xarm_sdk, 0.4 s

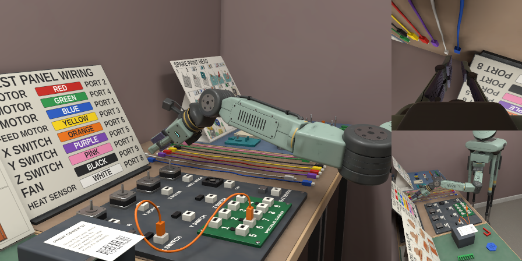R 903 -340 903, 51 -66 -56, 61 73 -31, 21. Base. Camera 1065 800 1199, -23 -95 -22, -97 23 0
arm.set_servo_cartesian([902.5, -340.4, 903.4, -151.1, 50.4, 163.5])
arm.set_gripper_position(146)
base.move(0.0, 0.0, 0.0)

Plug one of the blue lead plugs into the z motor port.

arm.set_servo_cartesian([907.4, -354.7, 879.2, -151.0, 50.4, 163.1])
